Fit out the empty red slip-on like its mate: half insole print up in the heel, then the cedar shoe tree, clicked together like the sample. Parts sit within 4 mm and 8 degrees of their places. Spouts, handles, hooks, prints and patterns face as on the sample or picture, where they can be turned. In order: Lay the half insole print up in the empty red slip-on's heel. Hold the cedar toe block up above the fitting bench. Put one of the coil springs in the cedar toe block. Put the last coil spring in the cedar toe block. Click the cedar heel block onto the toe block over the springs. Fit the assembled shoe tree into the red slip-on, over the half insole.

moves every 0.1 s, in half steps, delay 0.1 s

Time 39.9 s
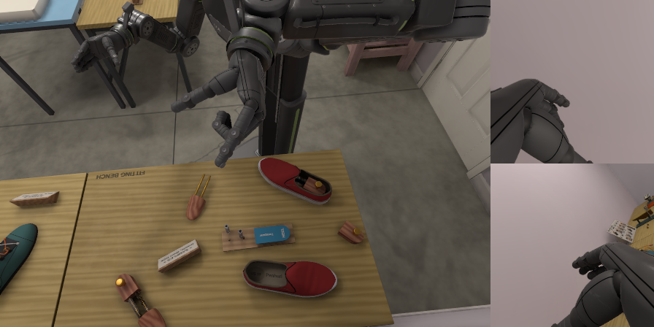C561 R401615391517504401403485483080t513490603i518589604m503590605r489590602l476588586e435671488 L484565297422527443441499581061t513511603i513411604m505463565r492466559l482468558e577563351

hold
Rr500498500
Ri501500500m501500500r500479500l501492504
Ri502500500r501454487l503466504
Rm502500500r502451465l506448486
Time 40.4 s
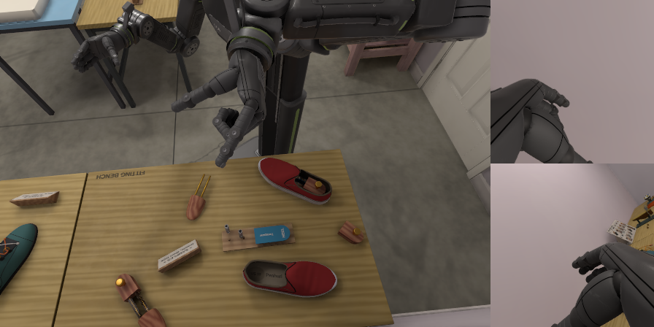C561 R401615391517504401403485483080t513490603i518589604m504590605r490575603l477582589e435671488 L484565297422527443441499581061t513511603i513411604m505464563r492466555l482467551e577563351

Rr502469455l505458464
Rr501491471l502481464
Rr500499488l501497480
Rr500500496
Rr500500498 L503500504
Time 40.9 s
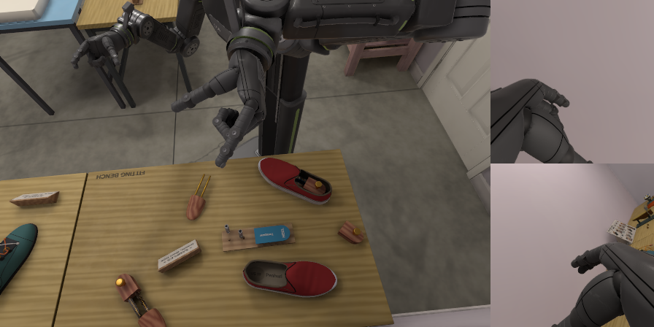C561 R401615391517504401403485483080t513489603i520589604m505590605r491534558l482532553e435671488 L484565297422527443441499581061t513511603i513411604m505464563r492466555l482467551e577563351

Rr500500498l500500498 L504508506504496502500e497490505
Rr500500499 L507522508509490504500t500497501i500508502e495480511
L511540510519482507500t500491501i500509501e489464519
L515556511526476510500t500489501i500508501e482454525
Rl500501499 L519568511532472513500t500494500i500505500e473442534
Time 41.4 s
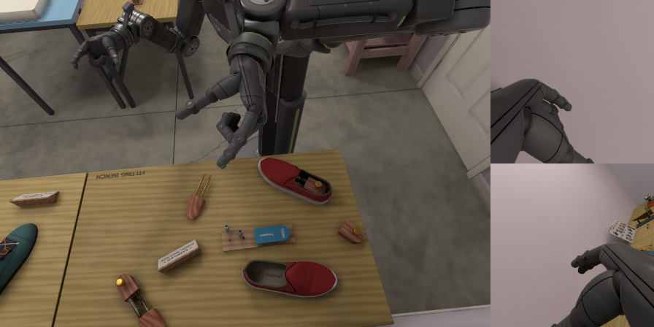C561 R401615391517504401403485483080t513489603i520589604m505590605r491534555l482532551e435671488 L485569297425528441437493577050t513504605i513420605m505464563r492466555l482467551e577561352

L521576512534468512500t500496500i500503500e467434537
L523580513536466513500t500494501i500507501m500500499l500500499e463440531
L524582514538466513500t500481500i501519500m500500498r500500498l501500498e465458512
L524584514538466513500t500494500i500505500m500500499r500500499l501500499e466470502
L524584511538466513500t501488499i501510499m500500498r500500498l500500498e465470499
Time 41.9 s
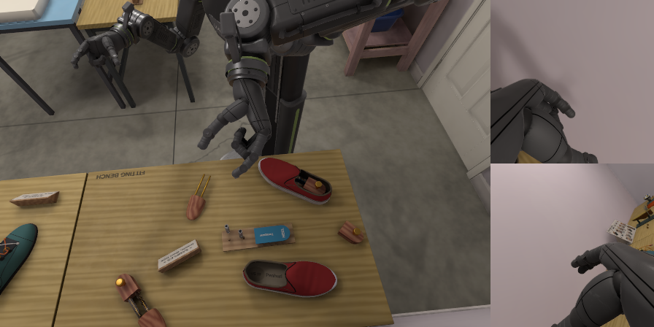C561 R401615391517504401403485483080t513489603i520589604m505590605r491534555l482533550e434672488 L490584299435537433424470557027t513489605i513435606m505464561r492466554l482467549e571550358

L524584511538466513500t500510499i500488499m500500501r500500501l500500501e468478494
L524582511538466513500i499489500
L523582513538466513500
L524582511538464513500e481510469
L524582511538464513500e474498479
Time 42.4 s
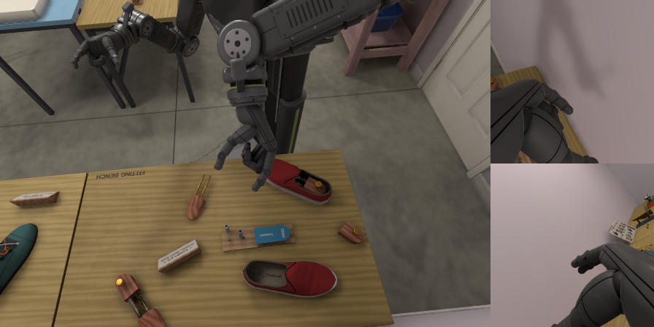C561 R401615391517504401403485483080t513489603i520589604m505590605r491534555l482533550e435671488 L494601301447549430417451529041t513497604i512424606m505464562r492466555l482467550e565547356

L524582511538466513500e475496482
L524582511538466513500e482504476
L524582511538466513500e491518467
L524582509540466514500e498530462
L524584509540466514500
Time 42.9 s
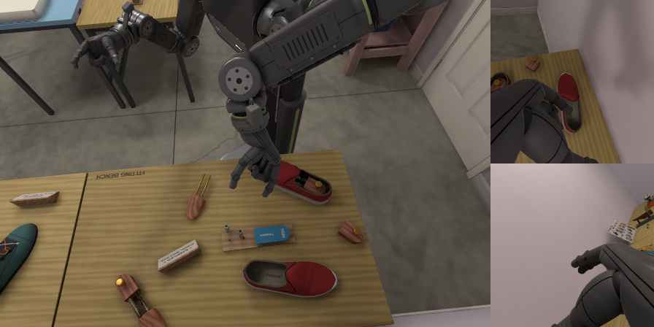C561 R401615391517504401403485483080t513489603i520589604m505590605r491534555l482533550e435671488 L499618302458562433420441495042t513498604i512423606m505464562r492466555l482467550e562548351

L524582509537466515500
L524582511537466515500
L524582511537466515500
L524584511538466513500
L524586509538466513500
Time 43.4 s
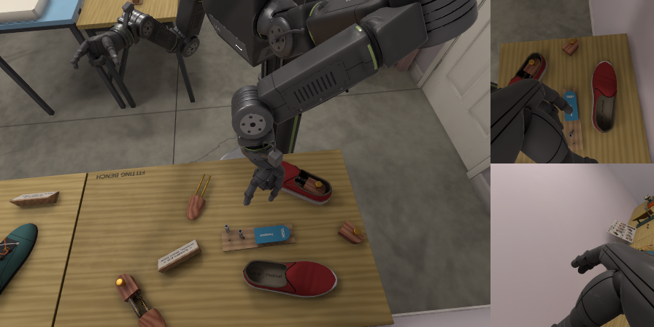C561 R401615391517504401403485483080t513489603i520589604m505590605r491534555l482533550e435671488 L504635304466574442431438462042t513498604i512423606m505464562r492466555l482467550e563556344

L524586509538466513500
L524588509538466513500
L527588508538466513500
L527590508538464513500
L529592509535464514500
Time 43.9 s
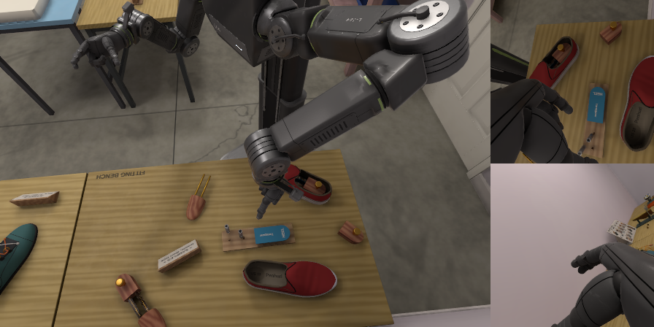C561 R401615391517504401403485483080t513489603i520589604m505590605r491534555l482533550e435671488 L509653305471585456449447432042t513498604i512423606m505464562r492466555l482467550e565567337

L528594511535466514500
L528598511535466514500
L530600512538466513500
L531602510538466513500
L532604511538466513500
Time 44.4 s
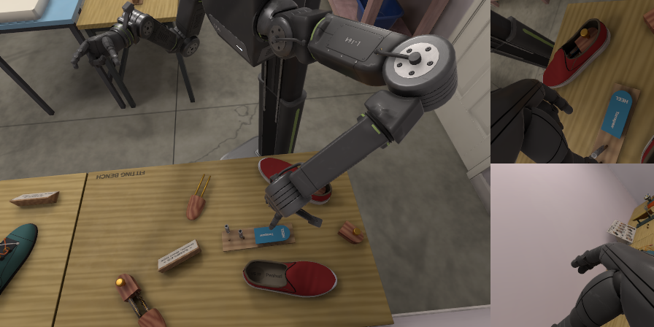C561 R401615391517504401403485483080t513489603i520589604m505590605r491534555l482533550e435671488 L514673307471591471472463411042t513498604i512423606m505464562r492466555l482467550e567579333

L532608511535466514500
L532610511535466514500
L532612511535466514500
L531608510534468512500
L529602509530472512500
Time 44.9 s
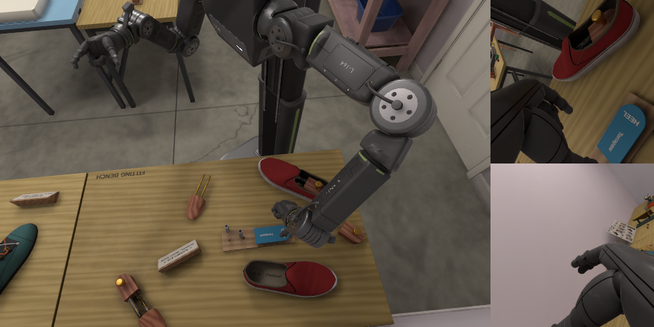C561 R401615391517504401403485483080t513489603i520589604m505590605r491534555l482533550e435671488 L520695309466593488497486401042t513498604i512423606m505464562r492466555l482467550e567595329

L523584508523478508500
L514562507515484505500
L508536506
hold
hold
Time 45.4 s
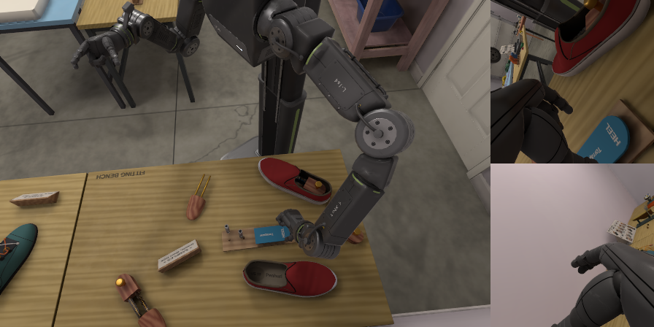C561 R401615391517504401403485483080t513489603i520589604m505590605r491534555l482533550e435671488 L524709310463593497510500401042t513498604i512423606m505464562r492466555l482467550e565611328

hold
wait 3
L501496503
hold
L500496504
hold
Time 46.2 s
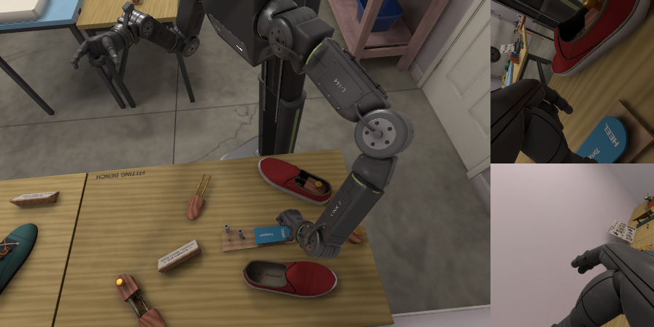C561 R401615391517504401403485483080t513489603i520589604m505590605r491534555l482533550e435671488 L524709311463593496510500401042t513498604i512423606m505464562r492466555l482467550e565611329

hold
hold
L501512503
L501528503
L499544502
L499548502
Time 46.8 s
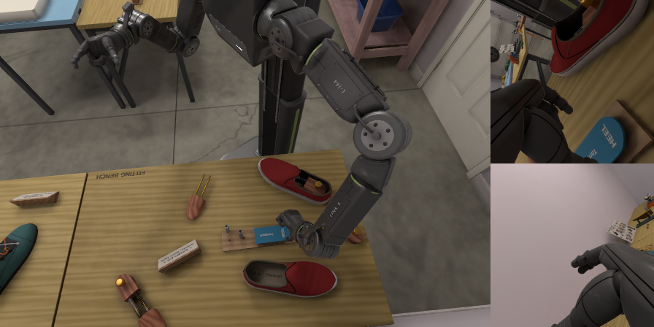C561 R401615391517504401403485483080t513489603i520589604m505590605r491534555l482533550e435671488 L524711311463593496510500401042t513498604i512423606m505464562r492466555l482467550e565613329

L497548501
L497544501
L495538502
L495532502
L496522503
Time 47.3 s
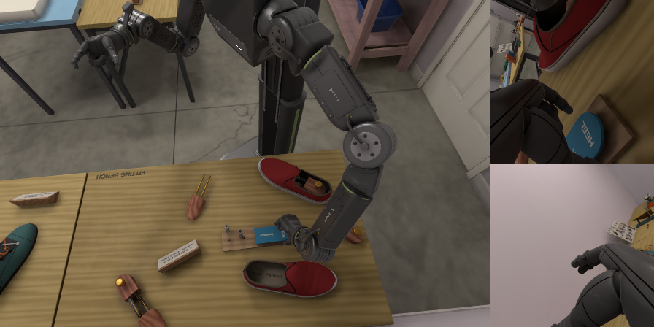C561 R401615391517504401403485483080t513489603i520589604m505590605r491534555l482533550e435671488 L523721310463593497510500401042t513498604i512423606m505464562r492466555l482467550e562622329

hold
hold
Lt500495500
Lt500493500i500503499
Lt500493500
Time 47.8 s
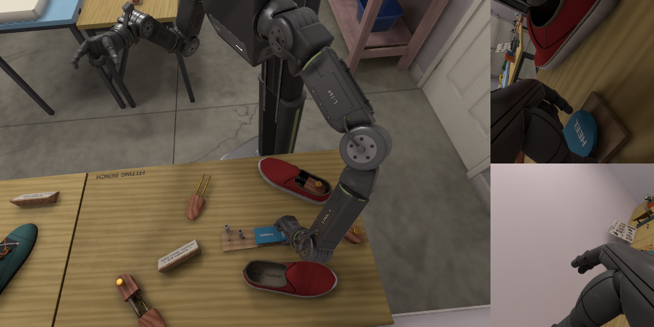C561 R401615391517504401403485483080t513489603i520589604m505590605r491534555l482533550e435671488 L523723311463593496510500401039t513495604i512424606m505464562r492466555l482467550e561625330

Li500504500
Lt500496500i500506500
Lt500496500i500506500
Li500505500
Lt500499500i500501500l500500499
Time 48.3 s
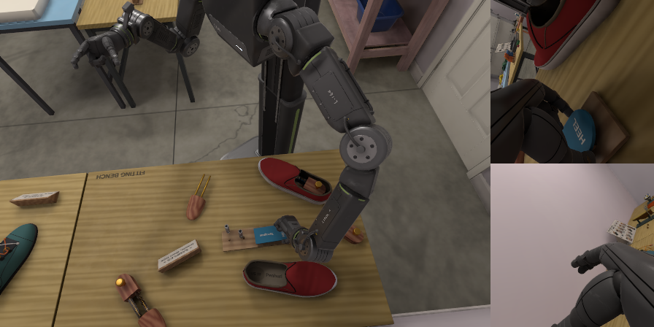C561 R401615391517504401403485483080t513489603i520589604m505590605r491534555l482533550e435671488 L523723311463593496510500401030t513489604i512430605m505464562r492466555l482467550e561625330

Lm500500499r500500499
Lt500498500m500500498
Li501503500r500500499l500500499
Lr500500499
Lt500497500
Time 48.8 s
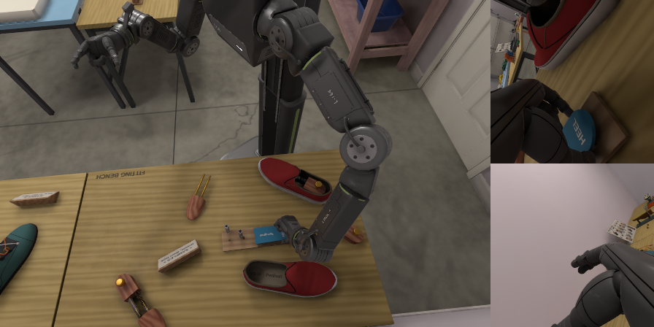C561 R401615391517504401403485483080t513489603i520589604m505590605r491534555l482533550e435671488 L523723311463593496510500401030t512490604i513430605m505464560r492466554l482467549e561625330

Li500502500
Lt501497500
Lt500499500i500501500
Lt500501500i501500500
Li500499500
Lt500502500i500498500
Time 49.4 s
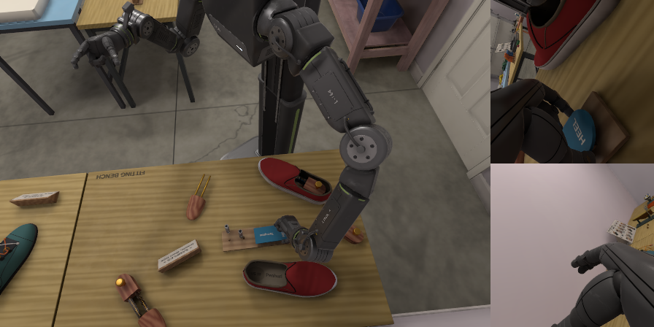C561 R401615391517504401403485483080t513489603i520589604m505590605r491534555l482533550e435671488 L523723311463593496510500401031t512490604i513430605m505464560r492466554l482467549e561625330

Lt500503500i500497500
Li500498500
Lt500502500i500499500m500500501r500500501l500500501
Li499501500
L501500503m500500502r500500501
L501502503r500500501
L501504503
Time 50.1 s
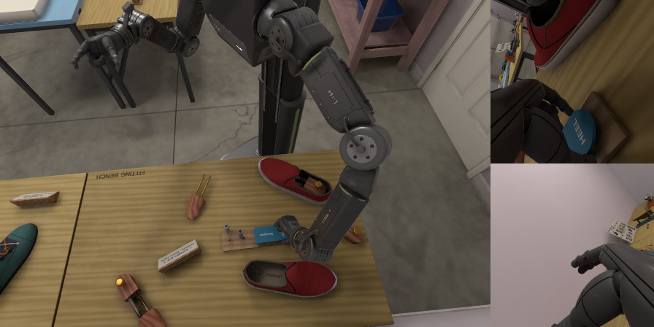C561 R401615391517504401403485483080t513489603i520589604m505590605r491534555l482533550e435671488 L523723311463593496510500401035t512493604i512428605m505464561r492466554l482467549e561625330

hold
hold
hold
Lt500497500i500503500l501500501
Lt500495500i500505500
Lt500495500i500505500
